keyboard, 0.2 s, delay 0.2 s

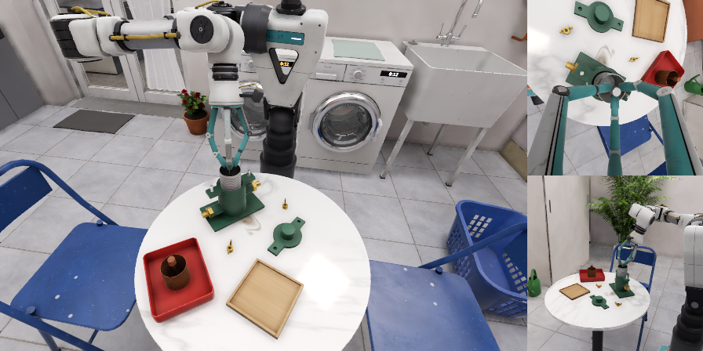R -71 417 522, 4 93 -36, -81 -18 -56, 11, tips 0 -12 199, 10 6 199, -11 5 199. Camera 594, 3 65 76, 100 -4 0

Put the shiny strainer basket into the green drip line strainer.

> f13 x11
